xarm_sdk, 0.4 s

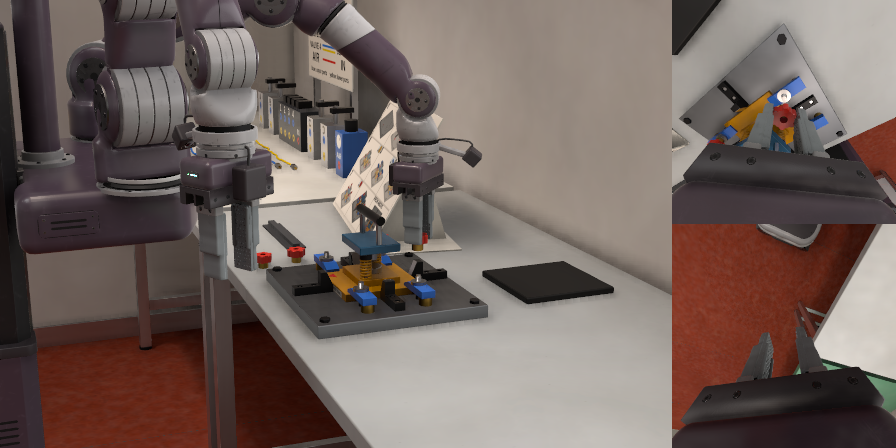R 109 -475 251, 0 -1 -100, 87 49 0, 34. L 517 -43 134, 0 0 -100, -73 -68 0, 31. Base. Camera -137 -1584 592, 31 92 -26, 95 -32 -1
right.set_servo_cartesian([108.5, -474.9, 251.2, -179.9, 0.3, 119.6])
right.set_gripper_position(308)
left.set_servo_cartesian([517.2, -42.9, 133.5, 180.0, -0.2, -46.9])
left.set_gripper_position(278)
base.move(0.0, 0.0, 0.0)

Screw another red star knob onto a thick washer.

right.set_servo_cartesian([109.0, -474.9, 251.1, -179.8, 0.2, 119.6])
left.set_servo_cartesian([515.3, -46.8, 111.8, 179.9, -0.1, -42.4])
left.set_gripper_position(190)
base.move(-0.2, 0.0, 0.0)
